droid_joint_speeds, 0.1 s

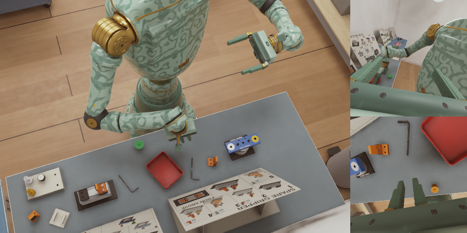R joints 14 36 -33 122 75 -111 -68, 364 -183 994, 20 19 -96, -47 -84 -27, 18. L joints 39 40 -32 114 -71 84 -77, 326 67 1300, -37 -93 -7, -93 36 9, 110. Torso joints 495. Base. Camera 625 -577 2288, -26 30 -92, 68 73 5

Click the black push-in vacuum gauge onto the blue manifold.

[0.01, -0.01, -0.01, 0.01, 0.00, -0.02, 0.02, 0.83, -0.01, 0.01, 0.01, 0.00, 0.01, 0.01, -0.01, 0.00, 0.000, -0.032, -0.096, -0.09]
